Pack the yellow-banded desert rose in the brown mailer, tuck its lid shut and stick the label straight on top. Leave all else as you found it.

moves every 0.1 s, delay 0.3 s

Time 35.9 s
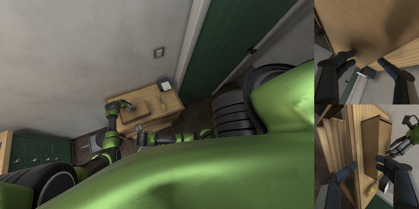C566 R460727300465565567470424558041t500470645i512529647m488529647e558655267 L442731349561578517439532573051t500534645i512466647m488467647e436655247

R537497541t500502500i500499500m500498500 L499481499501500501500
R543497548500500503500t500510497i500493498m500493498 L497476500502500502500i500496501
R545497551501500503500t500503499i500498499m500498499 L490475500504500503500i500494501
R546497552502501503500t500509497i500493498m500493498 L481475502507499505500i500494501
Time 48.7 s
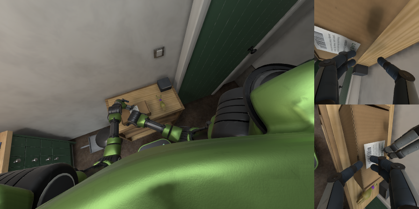C566 R456724321475579557469438572023t500479646i512519647m488520647e543656268 L437727352542583537431503572049t500534645i512469647m488467647e439656237

R553471486 L508507482i500498500
R551472489 L505510490
R541477492 L502509496
R530484494
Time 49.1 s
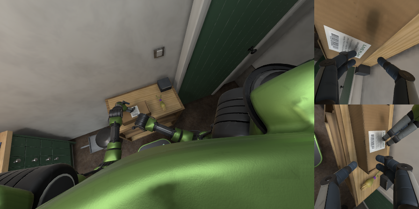C566 R470716315475579556469438572044t500469646i512530647m488530647e558655262 L440727346542583538431502572050t500534645i512468647m488467647e440656230

R516491497 Li500499500
hold
L500499500
L500494498
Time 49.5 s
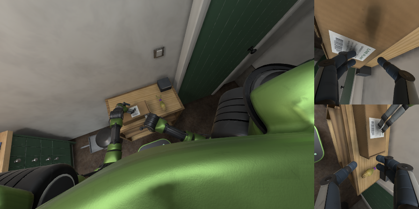C566 R481709312475579556469438572044t500469646i512530647m488530647e568653257 L440728345542583538431502572050t500534645i512468646m488467647e440656230

L503492493i500499501
L506491486
L508497481
R501499498 L509502479
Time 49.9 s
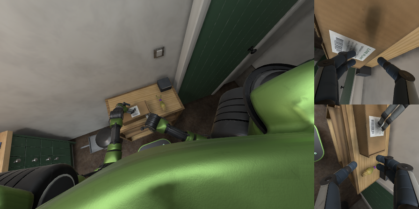C566 R482709312475579556469438572044t500469646i512530647m488530647e568652257 L440727344542583537431502572050t500534645i512467646m488467647e440656228

L507507484
L504510490
L502508496
hold
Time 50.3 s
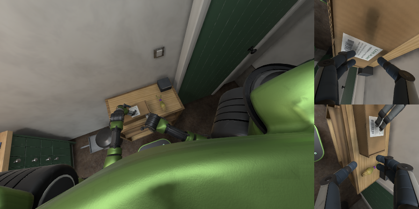C566 R482709312475579557469438572044t500469646i512530647m488530647e568652257 L443727339541583537431502572050t500534645i512466647m488467647e441656223

Li500501500
hold
hold
R500500500 L499498499
L497492498
